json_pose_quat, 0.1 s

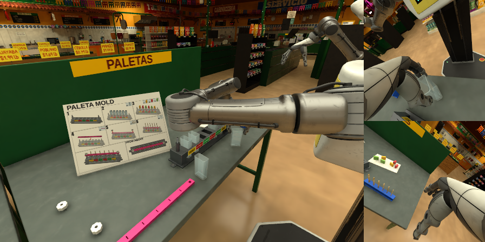R 371 -564 1152, 0 0 -100, 100 0 0, 104, tips 9 -10 133, 25 112 135, 7 113 135, -11 113 131. L 439 -20 885, 0 0 -100, 77 64 0, 54, tips 13 -15 134, 25 -86 135, 7 -86 136, -11 -43 71. Base. Camera 122 742 1328, 60 -67 -44, -75 -67 -1
{"right": {"position": [0.371, -0.564, 1.152], "rotation": [0.002, -0.707, -0.707, 0.000], "gripper": 0.104, "thumb": [0.009, -0.010, 0.133], "index": [0.025, 0.112, 0.135], "middle": [0.007, 0.113, 0.135], "ring": [-0.011, 0.113, 0.131]}, "left": {"position": [0.439, -0.020, 0.885], "rotation": [0.000, 0.424, 0.906, -0.001], "gripper": 0.054, "thumb": [0.013, -0.015, 0.134], "index": [0.025, -0.086, 0.135], "middle": [0.007, -0.086, 0.136], "ring": [-0.011, -0.043, 0.071]}, "base": [0.000, 0.000, 0.000]}

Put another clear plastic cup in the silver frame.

{"left": {"position": [0.439, -0.020, 0.886], "rotation": [0.001, 0.424, 0.906, 0.000], "gripper": 0.049, "index": [0.025, -0.083, 0.135], "middle": [0.007, -0.083, 0.136], "ring": [-0.011, -0.044, 0.071]}}
